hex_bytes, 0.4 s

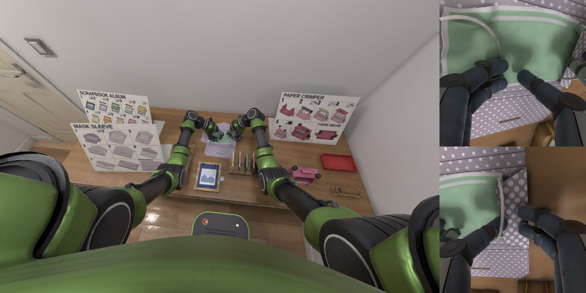R 93 795 524, -11 99 2, 98 11 -15, 11, tips 0 -14 146, 12 14 147, -12 13 147. L -10 804 520, 38 93 -2, 92 -38 -6, 10, tips 0 14 145, 12 -13 147, -12 -13 146. Base. Head 6 60. Camera 826, 0 87 50, 100 0 0

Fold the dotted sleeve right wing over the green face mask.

80B7ED7F8A247FB7EBA0E80076880380088D80180089A8017FF7F17FC7387EE7F5E8C800800800800800800800800800800800800800800
